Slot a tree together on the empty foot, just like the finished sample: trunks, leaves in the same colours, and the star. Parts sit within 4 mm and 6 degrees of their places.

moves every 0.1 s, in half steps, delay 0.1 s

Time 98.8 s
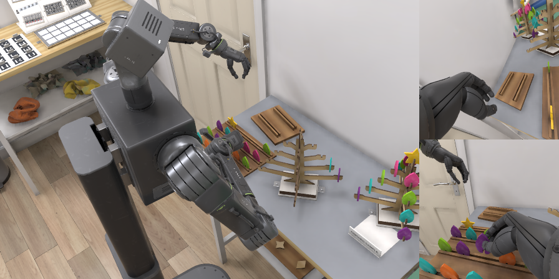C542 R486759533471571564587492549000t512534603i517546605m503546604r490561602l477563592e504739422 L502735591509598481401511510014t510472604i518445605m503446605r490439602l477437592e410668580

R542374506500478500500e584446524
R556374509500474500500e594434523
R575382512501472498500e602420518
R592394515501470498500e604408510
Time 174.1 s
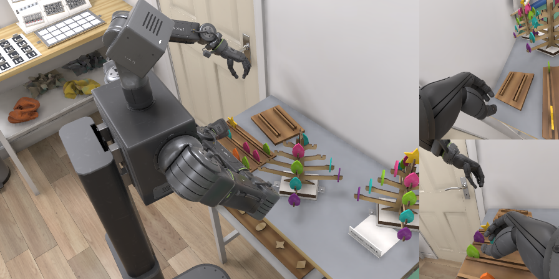C542 R474758547470568567587492548014t511528604i517555605m504555605r490561602l477563592e507732442 L502735591509598481401511510014t510472604i518445605m503446605r490439602l477437592e410668580

R479552539e452508527
R483550532
R489542521
R492532511e469508506
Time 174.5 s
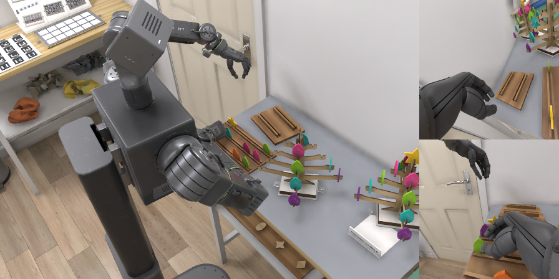C542 R470766554469568567587492548014t511528604i517555605m504555605r490561602l477563592e500733446 L502735591509598481401511510014t510472604i518445605m503446605r490439602l477437592e410668580

R495518504
hold
hold
R499500497
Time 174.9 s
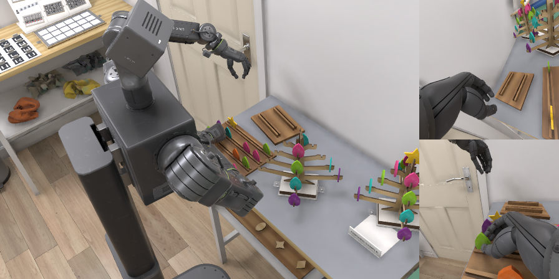C542 R470769555469568567587492548014t511528604i517555605m504555605r490561602l477563592e496734447 L502735591509598481401511510014t510472604i518445605m503446605r490439602l477437592e410668580

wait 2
Rt501507500i500494500m500493500
hold
Ri500494500m500494500
Ri500496500
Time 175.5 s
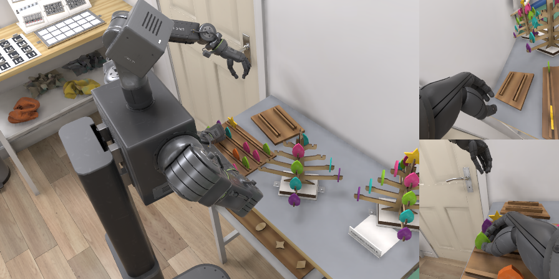C542 R470769555469568567587492548005t511532604i517551605m504550606r490561602l477563592e496734447 L502735591509598481401511510014t510472604i518445605m503446605r490439602l477437592e410668580

Rt500502499m500497499
Rt500503499i500497500m500496499
Rt500505498i500496499m499495498
Rt500506497
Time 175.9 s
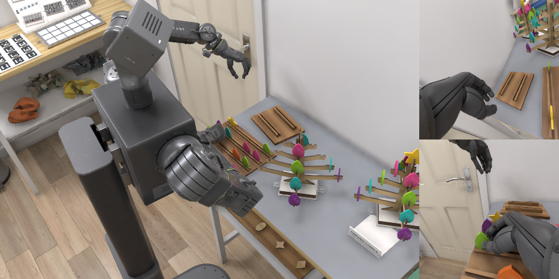C542 R470769555469568567587492548002t512533604i518548606m504547606r490561602l477563592e496734447 L502735591509598481401511510014t510472604i518445605m503446605r490439602l477437592e410668580

Rt501508496i500496498m500495497
Rt501509496i500498498m501496497
Rt502512495m502496497
Rt502514495m502497498
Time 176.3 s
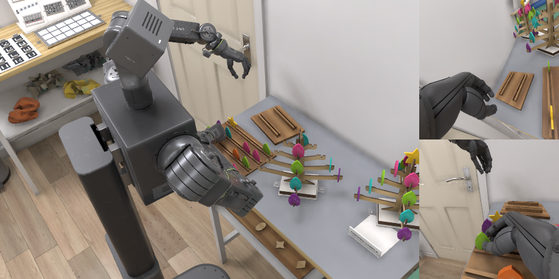C542 R470769555469568567587492548000t511534603i518546605m503546605r490561602l477563592e496734447 L502735591509598481401511510014t510472604i518445605m503446605r490439602l477437592e410668580

hold
hold
R499494497
R499490497
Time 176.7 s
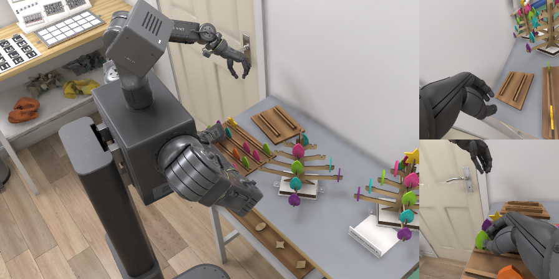C542 R470769555469568567587492548000t512537603i518549605m505548605r490561602l477563592e496734447 L502735591509598481401511510014t510472604i518445605m503446605r490439602l477437592e410668580

R499486497
R499484497
R499480497
R501474498
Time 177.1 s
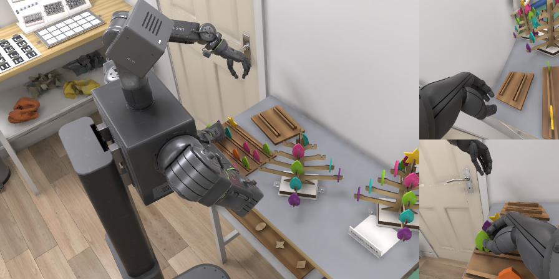C542 R470768555469568567587492548000t512537603i518549605m505548605r490561602l477563592e496734447 L502735591509598481401511510014t510472604i518445605m503446605r490439602l477437592e410668580

R503452495502498501500
R508426493502496501500e532486503
R515398488502492501500e551476502
R525380482500486500500e567466502
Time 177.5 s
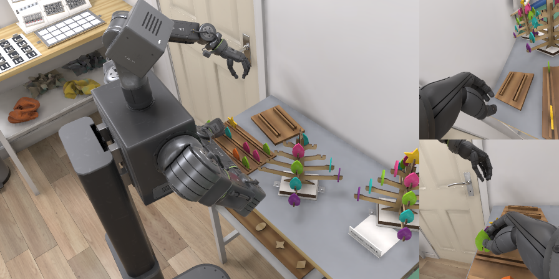C542 R470761555469567567587492549000t512537603i518549605m505548605r490561602l477563592e499734447 L502735591509598481401511510014t510472604i518445605m503446605r489439602l477437592e410668580

R538370475500482500500e585454497
R552370466500478500500e602440491
R566378456500476500500e612432476
R578388446500474500500e615426459
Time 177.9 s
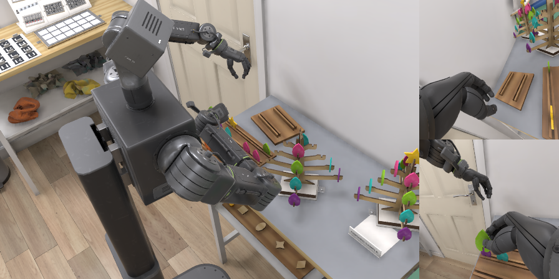C542 R476742552463567564583492555000t512537603i518549605m505548605r490561602l477563592e511727446 L502735591509598481401511510014t510472604i518445605m503446605r490439602l477437592e410668580

R591400439500472500500e614422438
R601414433500470500500e609418422
R610428429500470500500e603412408
R616440426500470500500e594408396
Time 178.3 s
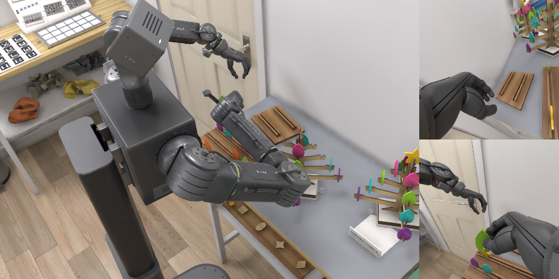C542 R489726543455568558574492567000t513537603i518550605m505548605r490561602l477563592e529716438 L502735591509598481401511510014t510472604i518445605m503446605r490439602l477437592e410668580

R620452423500470500500e581402389
R622462420500470500500e567396386
R624470419500472500500e554390390
R627476418502472501500e540392399
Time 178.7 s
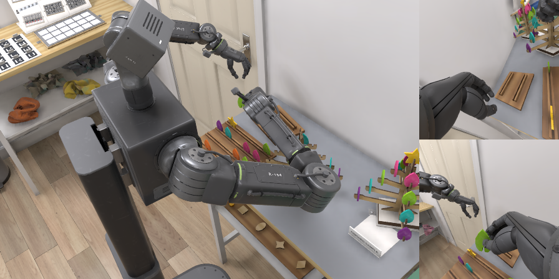C542 R507719531446568549562493578000t513537603i518550605m505548605r490561602l477563592e543701421 L502735591509598481401511510014t510472604i518445605m503446605r490439602l477437592e410668580

R629482419501474503500e525410409
R632488421502476501500e509450423
R629496423504480502500
R619508425504480502500
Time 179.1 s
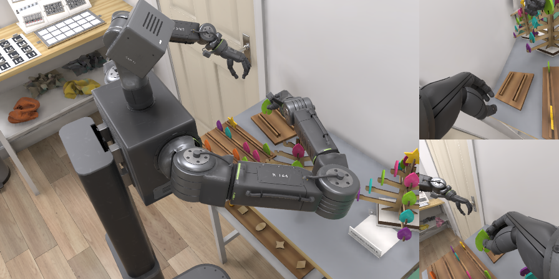C542 R526716519439568540549493587000t513537603i518550605m505548605r490561602l477563592e548687406 L502735591509598481401511510014t510472604i518445605m503446605r490439602l477437592e410668580

R602526432504482502500
R585542443502484501500
R562552456
R541556470501494498500
